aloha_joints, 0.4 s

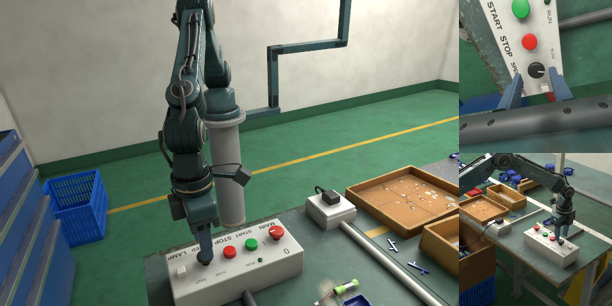R joints 23 55 71 0 53 67, 542 -226 115, 0 0 -100, 100 0 0, 44. Camera 941 -285 490, -86 27 -44, 35 93 -9
[0.394, 0.960, 1.247, 0.004, 0.931, 1.176, 0.40]

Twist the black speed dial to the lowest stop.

[0.392, 1.013, 1.246, 0.006, 0.877, 1.176, 0.40]
